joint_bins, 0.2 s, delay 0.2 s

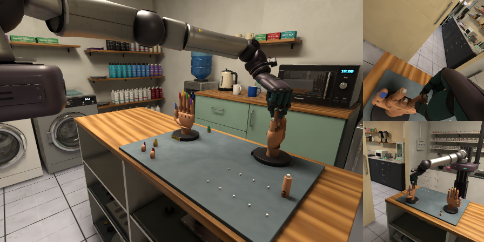R joints -12 91 -77 37 39 73 84, 716 -196 176, -1 -6 -100, -15 -99 6, 3, tips 17 34 124, 16 60 125, 7 45 63, -10 43 56, -22 42 51. Torso joints 880. Base. Camera 92 -463 333, 61 74 -29, 77 -64 0

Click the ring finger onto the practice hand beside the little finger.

125 127 130 136 129 119 122 0 127 128 128 128 128 128 128 128 128 128 128 128 128 128 128 128 128 128 128
